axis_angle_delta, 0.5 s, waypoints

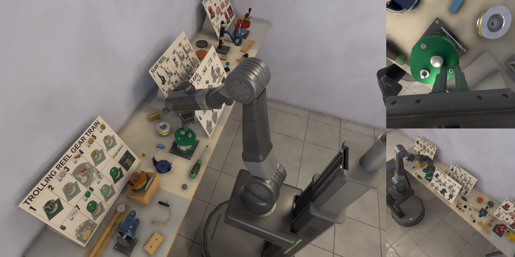R 472 -160 917, 1 0 -100, 75 -66 1, 14. Base. Camera 150 523 1822, 24 -59 -77, -92 -38 0

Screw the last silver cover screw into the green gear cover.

position: 0.2 0.0 -0.1; rotation: -0.01 0.01 1.00 33.1
base: 0.0 0.0 0.0
